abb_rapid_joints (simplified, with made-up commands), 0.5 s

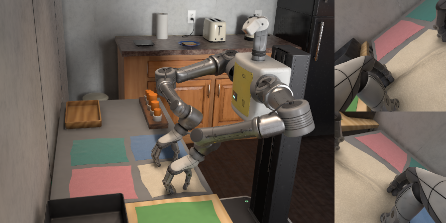R joints 85 6 -77 85 -135 90 -84, 530 197 16, 1 0 -100, 100 -1 1, 50, tips 13 18 134, 24 84 136, 6 84 135, -12 84 131. L joints 55 93 -72 117 -124 42 -123, 527 394 16, 0 0 -100, -100 0 0, 40, tips 14 -23 134, 25 -79 135, 7 -78 135, -11 -79 132. Torso joints 635. Base. Camera 862 1627 853, -21 -90 -38, -98 22 3
T_ROB_R: MoveAbsJ [85.0,6.5,-77.3,85.0,-135.0,89.7,-83.7], v10, fine, tool0;
T_ROB_R: g_MoveTo 49.8;
T_ROB_R: Set_thumb [13.2,17.6,134.1];
T_ROB_R: Set_index [24.5,83.6,135.7];
T_ROB_R: Set_middle [6.2,83.6,135.1];
T_ROB_R: Set_ring [-11.5,84.2,131.1];
T_ROB_L: MoveAbsJ [54.8,93.0,-72.4,116.6,-124.3,41.5,-123.2], v10, fine, tool0;
T_ROB_L: g_MoveTo 39.7;
T_ROB_L: Set_thumb [14.0,-22.7,133.8];
T_ROB_L: Set_index [24.7,-78.7,135.1];
T_ROB_L: Set_middle [6.5,-78.4,134.9];
T_ROB_L: Set_ring [-11.3,-79.4,131.7];
Set_torso [634.9];
Set_base [0.0,0.0,0.0];

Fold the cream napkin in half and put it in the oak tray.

T_ROB_R: MoveAbsJ [84.8,6.3,-77.5,84.9,-135.1,89.6,-83.6], v10, fine, tool0;
T_ROB_R: g_MoveTo 52.0;
T_ROB_R: Set_thumb [13.2,15.8,133.9];
T_ROB_R: Set_index [25.3,82.4,135.7];
T_ROB_R: Set_middle [6.2,83.8,135.1];
T_ROB_R: Set_ring [-11.5,84.3,131.0];
T_ROB_L: MoveAbsJ [54.5,92.7,-72.5,116.3,-124.7,41.3,-123.0], v10, fine, tool0;
T_ROB_L: g_MoveTo 40.0;
T_ROB_L: Set_thumb [14.0,-23.2,134.8];
T_ROB_L: Set_index [24.7,-78.6,136.1];
T_ROB_L: Set_middle [6.5,-78.4,135.9];
T_ROB_L: Set_ring [-11.3,-77.9,131.7];
